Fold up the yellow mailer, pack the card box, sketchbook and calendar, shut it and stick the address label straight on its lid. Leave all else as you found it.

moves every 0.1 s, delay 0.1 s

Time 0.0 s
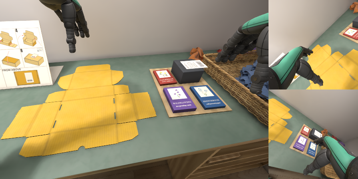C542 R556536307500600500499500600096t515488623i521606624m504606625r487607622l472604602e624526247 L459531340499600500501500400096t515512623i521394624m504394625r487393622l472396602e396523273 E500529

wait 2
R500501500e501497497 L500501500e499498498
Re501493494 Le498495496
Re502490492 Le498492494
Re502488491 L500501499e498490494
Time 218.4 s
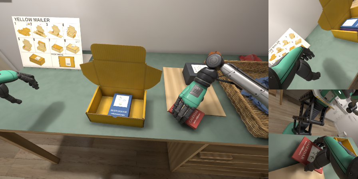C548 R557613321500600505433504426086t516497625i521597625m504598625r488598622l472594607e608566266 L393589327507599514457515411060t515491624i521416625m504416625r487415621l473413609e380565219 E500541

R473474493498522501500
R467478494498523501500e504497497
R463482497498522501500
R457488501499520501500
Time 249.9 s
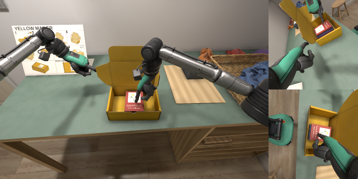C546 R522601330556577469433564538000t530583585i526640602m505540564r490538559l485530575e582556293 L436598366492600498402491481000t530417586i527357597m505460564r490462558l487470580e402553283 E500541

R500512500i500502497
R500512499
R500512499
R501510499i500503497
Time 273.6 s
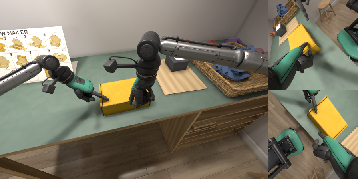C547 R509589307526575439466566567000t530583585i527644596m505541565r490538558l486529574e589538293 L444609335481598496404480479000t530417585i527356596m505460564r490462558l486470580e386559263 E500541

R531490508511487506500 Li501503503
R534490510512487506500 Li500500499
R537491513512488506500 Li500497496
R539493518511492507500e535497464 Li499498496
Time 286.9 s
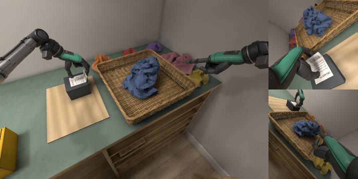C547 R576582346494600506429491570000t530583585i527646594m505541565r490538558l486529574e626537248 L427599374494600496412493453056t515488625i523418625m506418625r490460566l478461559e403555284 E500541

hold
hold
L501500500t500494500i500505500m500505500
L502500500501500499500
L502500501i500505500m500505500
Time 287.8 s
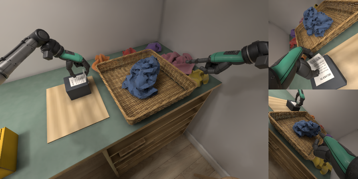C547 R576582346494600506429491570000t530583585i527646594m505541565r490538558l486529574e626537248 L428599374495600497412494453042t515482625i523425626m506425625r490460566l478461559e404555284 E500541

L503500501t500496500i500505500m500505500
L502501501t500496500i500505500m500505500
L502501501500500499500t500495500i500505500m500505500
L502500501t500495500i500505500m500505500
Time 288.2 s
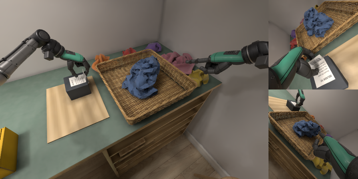C547 R576582346494600506429491570000t530583585i527646594m505541565r490538558l486529574e626537248 L429600375496600498412496453030t515477625i523432626m506432625r490460566l478461559e404556284 E500541

L503500500501500499500t500495500i500505500m500505500
L502500501t500495500i500506500m500505500
L502500501t500495500i500506500m500505500
L502500501500500499500t499495500i500506500m500505500
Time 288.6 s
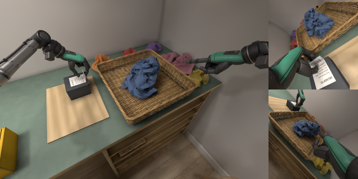C547 R576582346494600506429491570000t530583585i527646594m505541565r490538558l486529574e626537248 L430600375498600499412497453018t516471625i523438626m506438625r490460566l478461559e404556284 E500541

L502500501t499495500i500506500m500505500
L502500501501500499500t500495500i500506500m500505500
L502500501501500499500t500494500i500506500m500505500
L502500501t500494500m500505500
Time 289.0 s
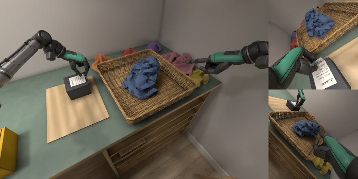C547 R576582346494600506429491570000t530583585i527646594m505541565r490538558l486529574e626537248 L431600376499600499412499453005t515465625i524445626m506444625r490460566l478461559e405556284 E500541

L502500501500500499500t500494500i500503499m500504500
Lt500497498i500504498m500501499
Lt501492497i499506498m500503498r500500498l501500499
Lt501486494i498508497m499505496r500500497l501500497
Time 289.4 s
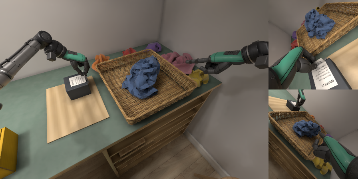C547 R576582346494600506429491570000t530583585i527646594m505541565r490538558l486529574e626537248 L432600376500600500412500453000t515461625i524448626m506448626r490460566l478461559e405557285 E500541

Lm499506497
L500498499t502485495i497508497r500500497l501500497
L497491498r500500497l501499498
L494483497t502486495l501499498
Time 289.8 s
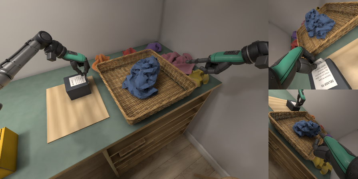C547 R576582346494600506429491570000t530583585i527646594m505541565r490538558l486529574e626537248 L432600376500600500412500453000t515460624i524449626m506449625r490460563l479461556e405557285 E500541

L492480496i498509497r500500497l500500498
L490481495
L490482494r500499497l500500498
L490482494
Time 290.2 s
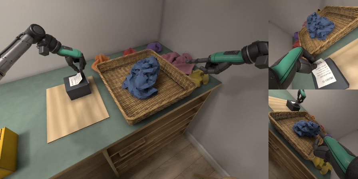C547 R576582346494600506429491570000t530583585i527646594m505541565r490538558l486529574e626537248 L429593375500600500412500453000t515460624i524450626m506448625r490460560l479460554e402554283 E500541

L490481495
L489481495i498506497r500499498l500499499
L491481495
L491481495500500500500
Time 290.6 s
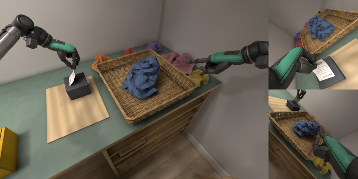C547 R576582346494600506429491570000t530583585i527646594m505541565r490538558l486529574e626537248 L424585372500600500412500453000t515460624i524451625m506448625r490459557l479460552e399552282 E500541

L492480496
L494480496i499504498r500499499l500499499
L495479497
L495480498
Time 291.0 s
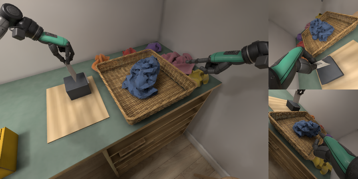C547 R576582346494600506429491570000t530583585i527646594m505541565r490538558l486529574e626537248 L421577370500600500412500453000t514461624i523452625m506448625r490458556l478459551e397549281 E500541

L497488499
L499496499
hold
hold
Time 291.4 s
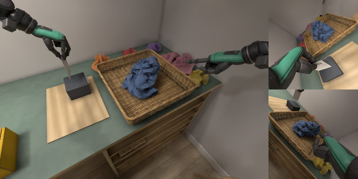C547 R576582346494600506429491570000t530583585i527646594m505541565r490538558l486529574e626537248 L420571370500600500412500453000t514461624i523452625m506448625r490457556l478458551e397547281 E500541

hold
hold
L501500500
hold
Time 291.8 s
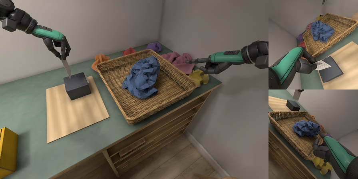C547 R576582346494600506429491570000t530583585i527646594m505541565r490538558l486529574e626537248 L420571370500600500412500453000t514461624i523452625m506448625r490457556l478458551e397547281 E500541

hold
L500500500
hold
L501500499500501500500
L506500492501507502500
L512500486502514504500e495500495
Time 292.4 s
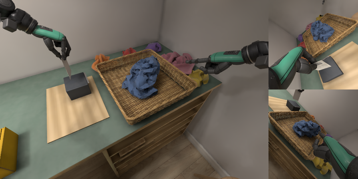C547 R576582346494600506429491570000t530583585i527646594m505541565r490538558l486529574e626537248 L420571370500600500412500453000t514461624i523452625m506448625r490457556l478458551e397547281 E500541

L515499482502517505500
L516499482502518505500
L515500482502518505500
L514500482502517505500
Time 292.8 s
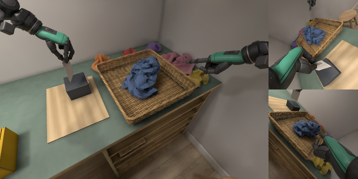C547 R576582346494600506429491570000t530583585i527646594m505541565r490538558l486529574e626537248 L426571363493600504403495475000t514461624i523452625m506448625r490457556l478458551e395547280 E500541

L514500482502517505500
L515500482502518505500
L515500482501518505500t503484494i499503499m500506497
L515500482501517505500
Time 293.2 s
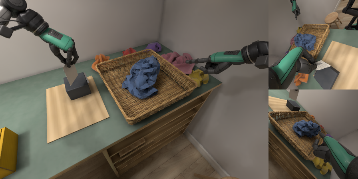C547 R576582346494600506429491570000t530583585i527646594m505541565r490538558l486529574e626537248 L432571356487599511401487501000t514461624i523452625m506448625r490457556l478458551e394549278 E500541

L515500482502517505500
L514500482502517505500
L514500482502517505500
L514500482502518505500
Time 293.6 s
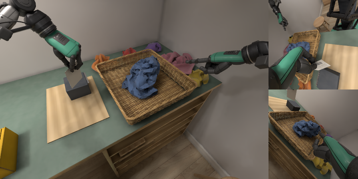C547 R576582346494600506429491570000t530583585i527646594m505541565r490538558l486529574e626537248 L438571348483597518406479525000t515460624i524451625m506448625r490457556l478458551e394549278 E500541

L514500482502518505500
L514500483501517505500
L514500482501517505500e500497501
L515500482502517505500e498493500
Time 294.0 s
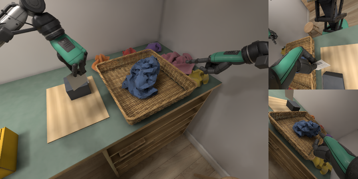C547 R576582346494600506429491570000t530583585i527646594m505541565r490538558l486529574e626537248 L444572341481595526418470548000t515460624i524451625m506448625r490457556l478458551e395550278 E500541

L514500482502517505500e497489500
L514500482502518505500e498489501
L514500482502518505500e500491502
L513500483502516504500e501494502
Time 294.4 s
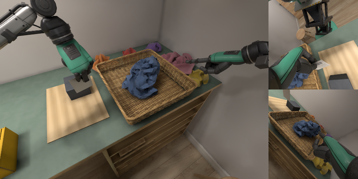C547 R576582346494600506429491570000t530583585i527646594m505541565r490538558l486529574e626537248 L450572333481592535436462567000t515460624i524451625m506448625r490457556l478458551e394546278 E500541

L508500490501510502500e500496501
L502500496e501499501
L500500500499500500500
L500500500
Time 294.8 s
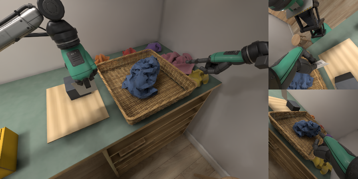C547 R576582346494600506429491570000t530583585i527646594m505541565r490538558l486529574e626537248 L454572329483590539449458575000t515460624i524451625m506448625r490457556l478458551e394544279 E500541

hold
B499503502
B496510506
B492518510
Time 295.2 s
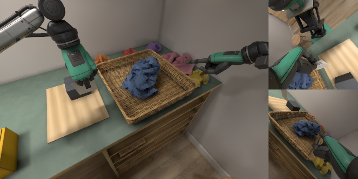C547 R576582346494600506429491570000t530583585i527646594m505541565r490538558l486529574e625537248 L454572329483591539449458575000t515460624i524451625m506448625r490457556l478458551e393544279 E500541

B489525514
B486531518
B483536521
B481540524
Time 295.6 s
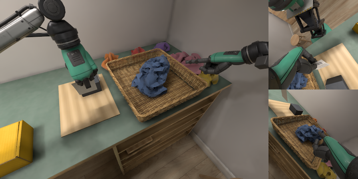C547 R576582346493600506429491570000t530583585i527646594m505541565r490538558l486529574e623537248 L454572329483591538449458575000t515460624i524451625m506448625r490457556l478458551e391544277 E500541

B480544526
B479547527
Lt504484494 B478548528
B478548529
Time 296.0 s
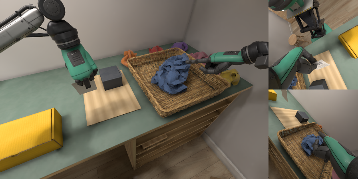C547 R576582346493600506429491570000t530583585i527646594m505541565r490538558l486529574e622537248 L454572329483591539449458575000t515460624i524451625m506448625r490457556l478458551e390544277 E500541

B478547528
B479545526
B481542524
B483538522
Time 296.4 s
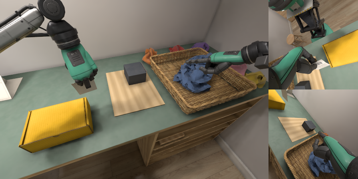C547 R576582346494600506429491570000t530583585i527646594m505541565r490538558l486529574e624537248 L454572329483591539448459575000t515460624i524451625m506448625r490457556l478458551e391544277 E500541

B485532519
B488526516
B492520512
B495512507
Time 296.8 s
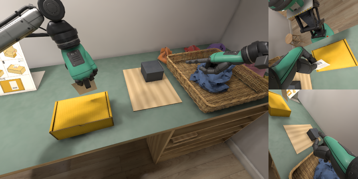C546 R576582346494600506429491570000t530583585i527646594m505541565r490538558l486529574e627537249 L454572329483591539448459575000t515460624i524451625m506448625r490457556l478458551e395544279 E500541

B498505503
hold
hold
hold
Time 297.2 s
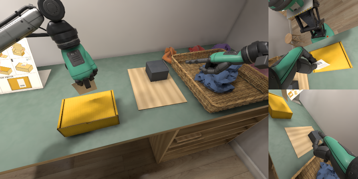C546 R576582346494600506429491570000t530583585i527646594m505541565r490538558l486529574e626537249 L454572329483591539448459575000t515460624i524451625m506448625r490457556l478458551e394544279 E500541

hold
hold
hold
hold
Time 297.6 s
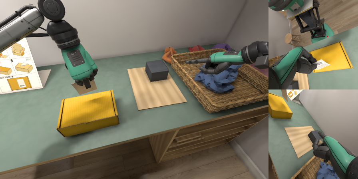C547 R576582346494600506429491570000t530583585i527646594m505541565r490538558l486529574e626537248 L454572329483591539448459575000t515460624i524451625m506448625r490457556l478458551e394544279 E500541

R481503500499493497500 L500502500500501500500
R461506499498486494500 L499505501501503500500
R452508500497482493500 L498506501501503501500
R453508500497482493500 L498506501501503501500
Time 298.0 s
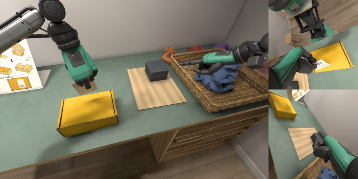C546 R570583346496600505424494565000t530583585i527646594m505541565r490538558l486529574e624538254 L454573329484591539449458575000t515460624i524451625m506448625r490457556l478458551e393545279 E500541

R454508499498483493500 L499506501501503500500
R454508499498483493500e479502535 L499505501501504500500
R454507499497483493500 L499505500501504500500
R454507499497483493500 L499506500501503501500
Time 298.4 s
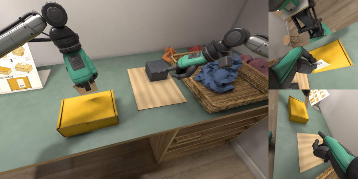C547 R551587345506600501410505543000t530583585i527646594m505541565r490538558l486529574e616541269 L453575330485590541453457577000t515460624i524451625m506448625r490457556l478458551e393546278 E500541

R453508499498482493500 L498506501500503501500
R453508499498482493500 L499505501500503500500
R453509499498483493500 L499505501501503500500
R452511498498485493500 L499505501501503500500
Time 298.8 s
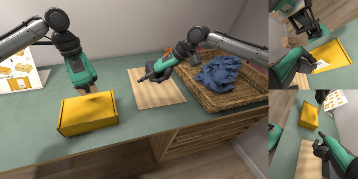C547 R529591345518598500403518514000t530583585i527646594m505541565r490538558l486529574e602543284 L453578330486589543458456579000t515460624i524451625m506448625r490457556l478458551e393546278 E500541

R452515498498487493500e457500525 L499505500501503500500
R454520498499490494500e457501521 L498506500501503501500
R456523498500494494500 L498506501501504501500
R460525498501497494500 L499505501501503500500
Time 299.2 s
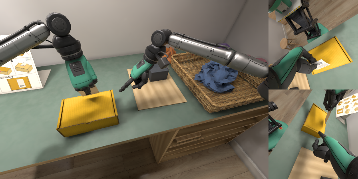C547 R509597344529596501404529494000t530583585i527646594m505541565r490538558l486529574e583543296 L452581331488589545462454580000t515460624i524451625m506448625r490457556l478458551e393547277 E500541

R475519498
R491512499
R500508500500500500500
R502508500
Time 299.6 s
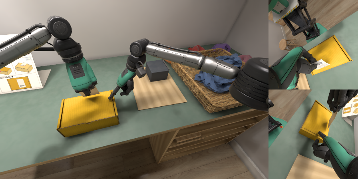C547 R498606343534594503406534492000t530583585i527646594m505541565r490538558l486529574e571546299 L452582331489588546464454581000t515460624i524451625m506448625r490457556l478458551e393548277 E500541

R501508500
R500507500 L500500500
R500505500i501502497
Ri500502497
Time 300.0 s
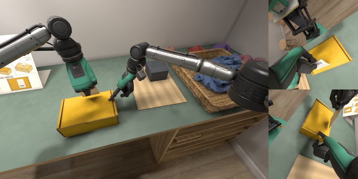C547 R498608344534594503406534492000t530583585i527647592m505541565r490538558l486529574e571548299 L452582331489588546464454581000t515460624i524451625m506448625r490457556l478458551e393548277 E500541

R500503499500500499500i500502497
R499503499i500502497
Ri499501498
Ri499500501
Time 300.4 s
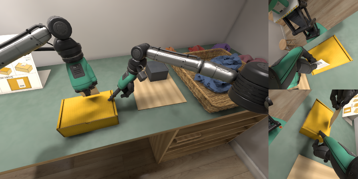C547 R498609344533595503406533491000t530583585i527649589m505541565r490538558l486529574e571548298 L452582331489588546464454581000t515460624i524451625m506448625r490457556l478458551e393548277 E500541

Ri499496505 L499500500
Ri499495507 L499500500
R500501500i500495507
Ri501498503 L499499500
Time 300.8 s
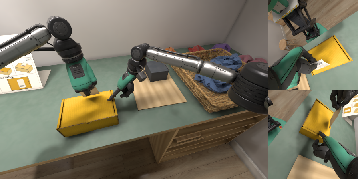C546 R497609344532595503406533491000t530583585i527649590m505541565r490538558l486529574e571548298 L452582331489588546464454581000t515460624i524451625m506448625r490457556l478458551e392548277 E500541

Ri501500499
Ri502502497
L501501501500500501500
Ri501502497 L503504504499500503500
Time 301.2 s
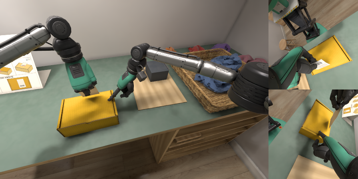C547 R497609344532595503406532491000t530583585i528648591m505541565r490538558l486529574e571548298 L452582331489588546464454581000t515460624i524451625m506448625r490457556l478458551e392548277 E500541

Ri500500499 L504505505499500504500
Ri500499502 L503506505499499504500
Ri499495507 L502507504
Ri499495507 L501508502
